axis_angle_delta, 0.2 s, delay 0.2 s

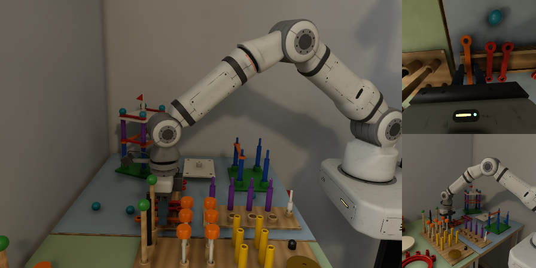R 669 219 22, 0 0 -100, 2 -100 0, 23. Camera 585 856 433, 0 -96 -29, -100 -1 4

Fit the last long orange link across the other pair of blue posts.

position: -0.1 0.0 -0.1; gripper: 0.0
